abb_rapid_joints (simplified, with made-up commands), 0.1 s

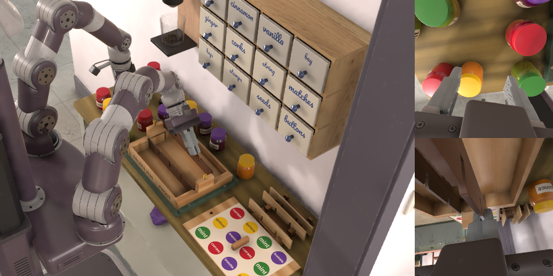R joints -35 29 36 64 146 -81 140, 445 -75 94, -1 -68 -73, 100 0 -1, 4. L joints 12 12 13 115 0 40 -32, 387 261 109, 0 0 -100, -35 -94 0, 65. Torso joints 547. Base. Camera -298 -1073 1357, 45 56 -70, 81 -59 4
T_ROB_R: MoveAbsJ [-34.5,29.2,36.4,63.9,145.5,-80.6,139.6], v10, fine, tool0;
T_ROB_R: g_MoveTo 3.5;
T_ROB_L: MoveAbsJ [12.3,11.8,12.8,114.7,-0.3,40.4,-32.3], v10, fine, tool0;
T_ROB_L: g_MoveTo 65.0;
Set_torso [546.9];
Set_base [0.0,0.0,0.0];

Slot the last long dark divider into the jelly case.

T_ROB_R: MoveAbsJ [-34.6,29.4,37.1,64.1,145.6,-79.3,140.4], v50, fine, tool0;
T_ROB_R: g_MoveTo 0.0;
Set_base [0.0,-0.1,0.0];
